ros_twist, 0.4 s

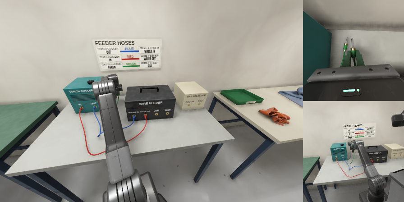R 878 -67 89, 46 -5 -89, -11 -99 0, 15. Base. Camera -85 -35 600, 77 -32 -55, -39 -92 0

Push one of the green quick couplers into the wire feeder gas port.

twist: {linear: {x: -0.022, y: 0.004, z: 0.026}, angular: {x: 0.00, y: 0.00, z: 0.00}}
gripper: {position: 0.000}
cmd_vel: {linear: {x: 0.000, y: 0.000}, angular: {z: 0.000}}
